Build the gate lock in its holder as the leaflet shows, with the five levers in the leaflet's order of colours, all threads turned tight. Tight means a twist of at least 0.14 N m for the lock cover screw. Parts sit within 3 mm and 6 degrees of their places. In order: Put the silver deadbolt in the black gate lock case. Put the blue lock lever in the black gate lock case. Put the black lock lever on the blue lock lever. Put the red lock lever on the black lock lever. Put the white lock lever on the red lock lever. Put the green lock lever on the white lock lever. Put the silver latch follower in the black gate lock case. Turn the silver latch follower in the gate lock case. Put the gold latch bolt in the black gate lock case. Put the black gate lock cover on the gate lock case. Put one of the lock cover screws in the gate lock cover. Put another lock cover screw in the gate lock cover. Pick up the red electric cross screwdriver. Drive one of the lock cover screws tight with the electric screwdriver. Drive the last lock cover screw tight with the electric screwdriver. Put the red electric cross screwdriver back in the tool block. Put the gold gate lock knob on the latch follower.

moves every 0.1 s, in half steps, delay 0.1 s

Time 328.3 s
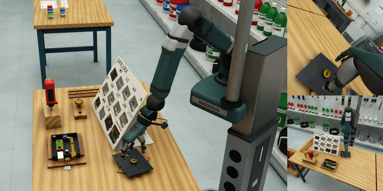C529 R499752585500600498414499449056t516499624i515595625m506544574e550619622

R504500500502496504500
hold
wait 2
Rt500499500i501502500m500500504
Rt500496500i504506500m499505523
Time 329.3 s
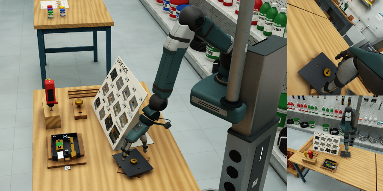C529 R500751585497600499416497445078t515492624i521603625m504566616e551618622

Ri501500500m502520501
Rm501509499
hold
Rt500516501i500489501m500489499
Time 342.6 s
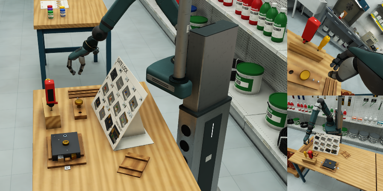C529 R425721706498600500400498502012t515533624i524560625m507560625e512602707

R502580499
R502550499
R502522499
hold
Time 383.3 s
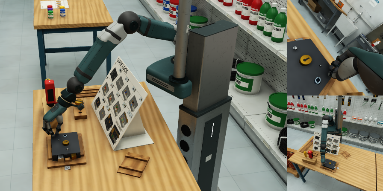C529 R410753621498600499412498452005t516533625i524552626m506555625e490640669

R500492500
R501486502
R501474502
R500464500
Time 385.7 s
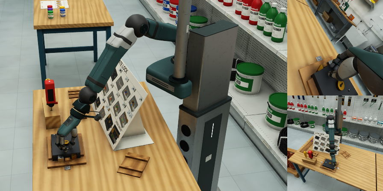C529 R430753595498600498423498437011t516533625i524560626m506560626e499639657

R496500500
R496500502
hold
hold
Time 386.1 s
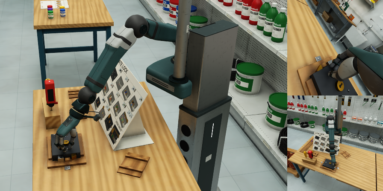C529 R429753595498600499423498437011t516533625i524560626m506560626e499639657

hold
hold
R497500499
hold
hold
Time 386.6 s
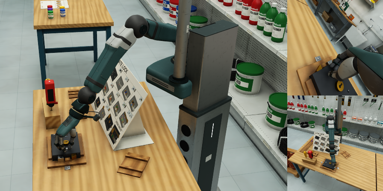C529 R428753594498600499423498437011t516533625i524560626m506560626e499640657

R503498501
R503494501
R503492501
R504488500
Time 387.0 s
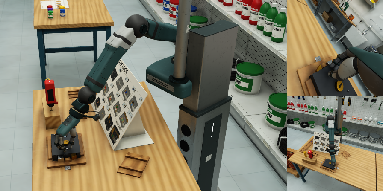C529 R429752594498600499423498437011t516533625i524560626m506560626e499639657

R503476501
R501464502
R501464502
R500470500
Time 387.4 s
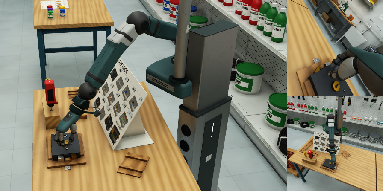C529 R429747595498600498423498437011t516533625i524560626m506560626e500636658

R500484500
R500494500
hold
hold
R496482506t500490500i500510500m500511500
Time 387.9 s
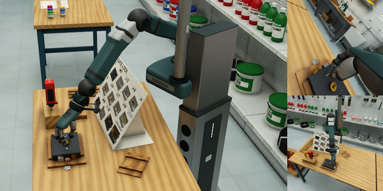C529 R429744595498600499423498437011t516533625i524560626m506560626e501633658

R490460513500502500500t500478500i500521500m500523500
R482428525500504500500t500473499i500527499m500524500
R477404534502506499500m500519499
R473386540502508499500i500510499
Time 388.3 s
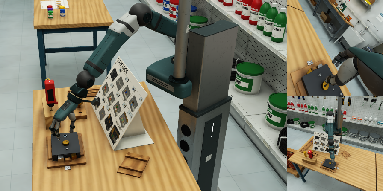C529 R426733598498600499421498438055t516512625i524582626m506582626e502628661

R471380545500508500500i500503500m500505500
R472378547500508500500
R469382550502510499500
R460398565502512499500
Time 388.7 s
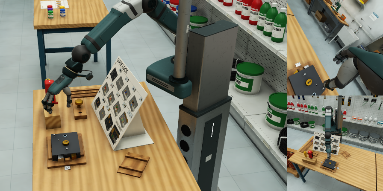C529 R421708607498600499418498443068t515505624i524588625m506589625e507616670

R451416584502514499500
R446444603502516499500
R447468614502518499500
R450488622502520499500
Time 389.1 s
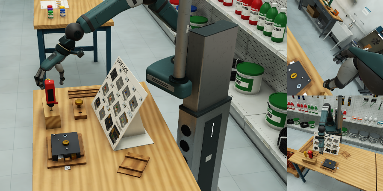C529 R411692626498600501412499453069t515505624i524588625m506589625e509610679

R451502625503520501500
R457514629503520501500
R463522627502520499500
R469534626502520499500
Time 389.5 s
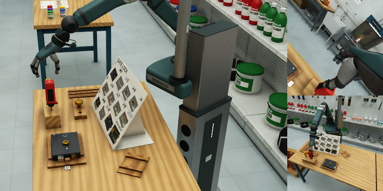C529 R401693652499600502406499466069t515505624i524588625m506589625e507609688

R475544619502518499500
R484540594503514501500
R490530563503508501500
R496514532500504500500
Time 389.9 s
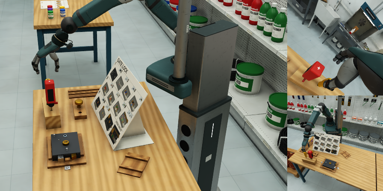C529 R397701673499600503402500478069t515505624i524588625m506589625e503610695

R499504513500502500500
hold
hold
R505504487500496500500
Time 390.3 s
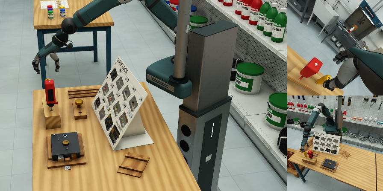C529 R396702676499600503402500479069t515505624i524588625m506589625e502611697

R509512470500494500500
R515522452500490500500
R518530445502488499500
R514540457500490500500
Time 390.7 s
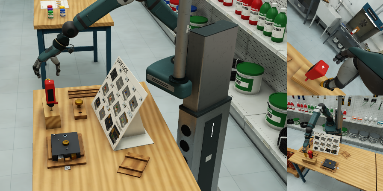C529 R399706669499600504403500474069t515505624i524588625m506589625e502611695

R509546476
R504550490500498500500
R502548495
R501542497
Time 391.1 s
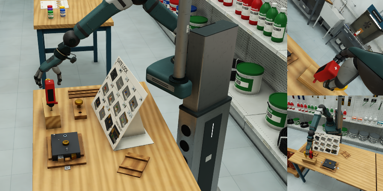C529 R400716664499600504404500471069t515505624i524588625m506589625e500614692

R500532500
R501516502
hold
hold
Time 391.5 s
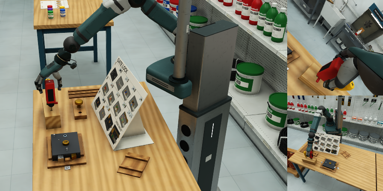C529 R400721664499600504404500471069t515505624i524588625m506589625e497617691

hold
Rt500507500i500495500m500495500
hold
Rt500507500i500495500m500495500
Rt500505500i500495500m500495500
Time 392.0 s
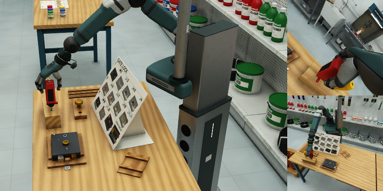C529 R400721664499600504404500471059t516511624i524584625m506585626e497617691

Rt499505500i500495500m500495500
Ri500495500m500495500
Rt500504500i500495500m500495500
Rt500503500i500495500m500495500
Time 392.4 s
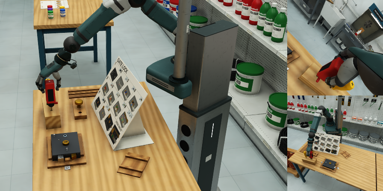C529 R400721664499600504404500471049t515516624i524579625m506579626e497617691

Rt500503500i500495500m500495500
Rt500503500i500495500m500495500
Rt500503501i501500500m500494500
Rt500500501i500501500m500494500
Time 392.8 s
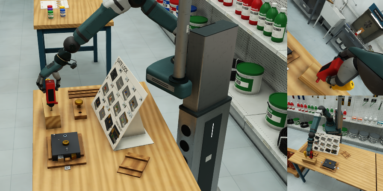C529 R400721664499600504404500471040t515518624i524574626m506574626e497617691

Rt501508499i499495499m500496498
Rt501518496i499490498m500492497
Rt502527492i499486497m500488495
Rt502525493
Rt502526493i498486497m500486495
hold
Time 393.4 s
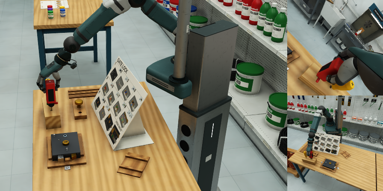C529 R400721664499600504404500471036t515521624i524572625m507572625e497617691

hold
R500486500
R500472500
R500456500
R503450501
R500446500
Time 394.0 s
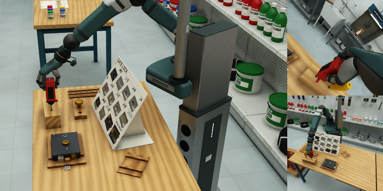C529 R400717664499600504404500471036t515521624i524572625m507572625e499615691

R499446498
R503446486500498500500
R509450466500494500500
R518466431500488500500
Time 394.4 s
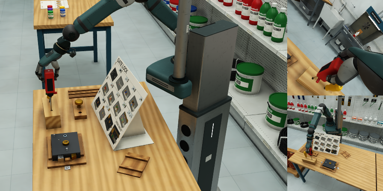C529 R400706663499600504405500470036t515521624i524572625m507572625e503611692

R525484400500482500500
R531496384500478500500
R537502382500478500500
R544500383500478500500
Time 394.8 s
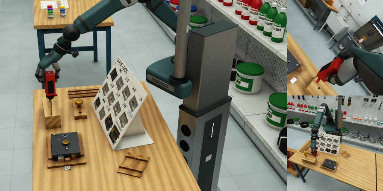C529 R405702644499600505409501459036t515521624i523572625m507572625e505611686

R549502386500478500500
R553502386500480500500
R557500389499480498500
R562500391500480500500
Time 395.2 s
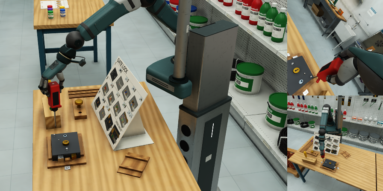C529 R414703620498600505417501445036t515521624i523572625m507572625e507612677

R564502396500480500500
R552510419500484500500
R538516447500490500500
R519516474500494500500
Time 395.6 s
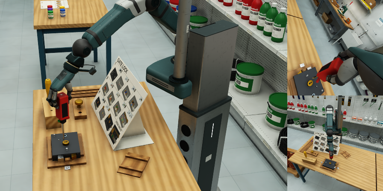C529 R427704599498600505426501433036t515521624i523572625m507572625e511615668

R509514490
hold
hold
hold
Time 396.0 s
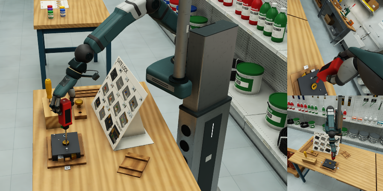C529 R429707596498600505427502432036t515521624i523572625m507572625e510616667

hold
hold
R498502501499502498500
R498508501498504496500
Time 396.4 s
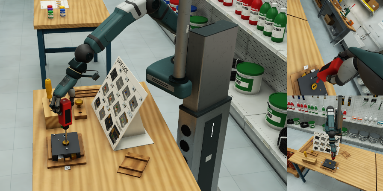C529 R429707596498600505427501432036t515521624i523572625m507572625e510616667

R498510501498504496500
R498508501499504498500
R500508500
R500506500
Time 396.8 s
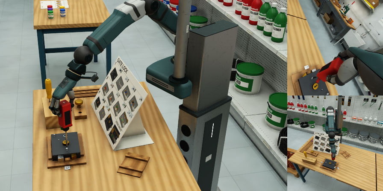C529 R428709596500600504425503434036t515521624i523572625m507572625e509617666

R501506502500500500500
R501506502
R503506501
R502508499
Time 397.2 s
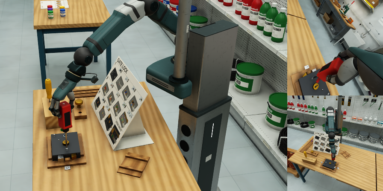C529 R428711596500600504425502434036t515521624i523572625m507572625e509618666

R503508501
Ri499487497m499487496
R502508504
R499508503
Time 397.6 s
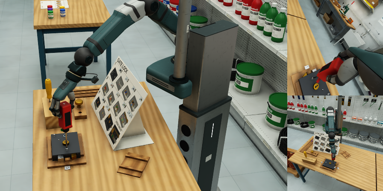C529 R429711596500600504425502434036t515521624i524572625m507572625e509618666

R496506502
hold
R499506498
R501506497
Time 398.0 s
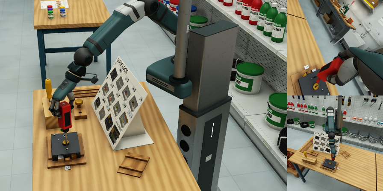C529 R428711596500600504425502434036t514521624i524572625m507572625e509618666

R504506498
R504506500
R504506505
Rt504526492
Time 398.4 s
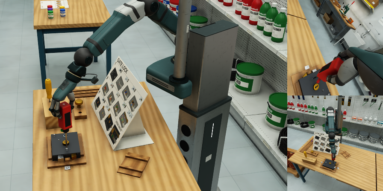C529 R428711596500600504425502434036t514521624i524572625m507572625e509618665

R501508506
R498508505
R497508503
R498508501
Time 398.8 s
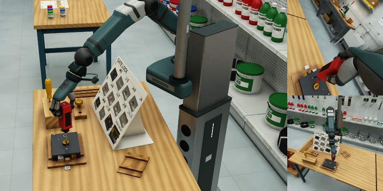C529 R429711596499600504425502434036t515521624i524572625m507572625e509618666

hold
R500506500
hold
hold
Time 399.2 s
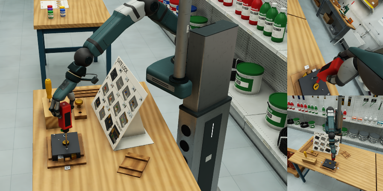C529 R428711596500600504425502434036t515521624i524572625m507572625e509618665

hold
R501510502
R501512502
hold
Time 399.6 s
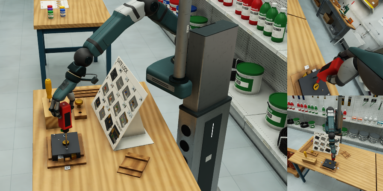C529 R428711596499600504425502434036t515521624i524572625m507572625e509618665

hold
Rt505526493
hold
R501512502
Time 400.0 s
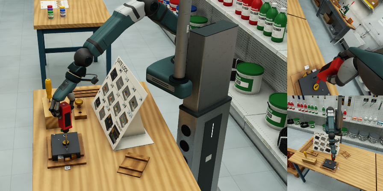C529 R428711596499600504425502434036t515521624i524572625m507572625e509618665

hold
hold
hold
R502512504
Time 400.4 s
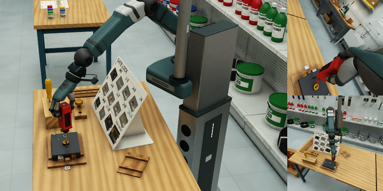C529 R428712596499600504425502434036t516521624i524572625m507572625e509618665

hold
hold
hold
hold
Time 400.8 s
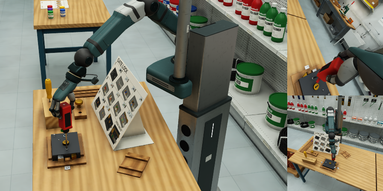C529 R428712596499600504425502434036t516521624i524572625m507572625e509618665

hold
hold
R501512502
hold
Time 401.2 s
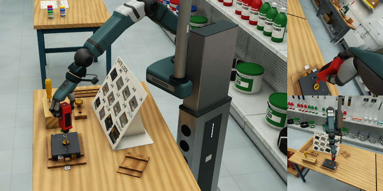C529 R428712596499600504425502434036t516521624i524572625m507572625e509618665

hold
hold
hold
hold
